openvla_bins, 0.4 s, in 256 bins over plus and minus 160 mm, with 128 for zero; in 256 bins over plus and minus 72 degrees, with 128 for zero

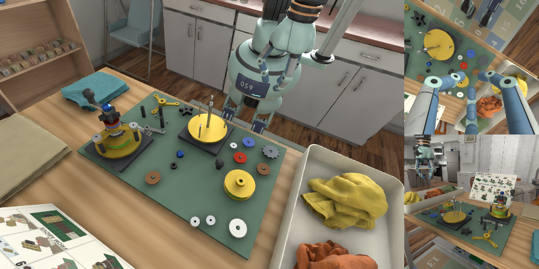R 191 -140 513, -8 66 75, 87 41 -27, 28, tips 0 -22 147, 19 11 146, -19 11 146. Base. Camera 553, 8 -66 -75

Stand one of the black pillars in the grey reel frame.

108 115 121 128 129 129 50 128 128 128 128 128 128 128 128 128 128 128 128
